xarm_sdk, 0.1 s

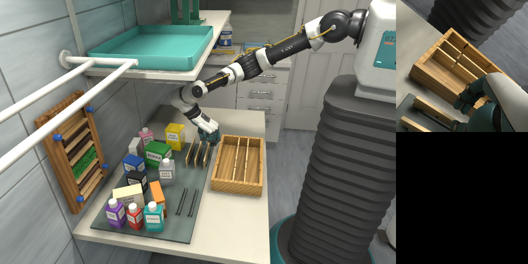R 289 -520 82, 2 -4 -100, -37 93 -5, 15, tips 15 32 125, 23 62 126, 6 62 125, -10 40 66, -21 39 59. Base. Camera 1049 -59 696, -70 -47 -54, -54 84 -2
arm.set_servo_cartesian([288.9, -520.3, 82.2, -177.2, 0.0, -158.3])
arm.set_gripper_position(136)
arm.move_thumb(14.8, 31.7, 124.8)
arm.move_index(23.3, 62.0, 125.6)
arm.move_middle(6.3, 62.1, 125.5)
arm.move_ring(-9.8, 40.1, 66.0)
arm.move_little(-21.1, 39.5, 59.3)
base.move(0.0, 0.0, 0.0)

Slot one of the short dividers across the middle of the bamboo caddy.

arm.set_servo_cartesian([289.3, -520.4, 81.4, -177.0, -0.1, -158.2])
arm.set_gripper_position(135)
arm.move_thumb(14.9, 31.7, 124.8)
arm.move_index(23.2, 61.2, 125.8)
arm.move_ring(-9.9, 40.2, 65.7)
arm.move_little(-20.8, 39.5, 59.3)
base.move(-0.1, -0.1, 0.0)
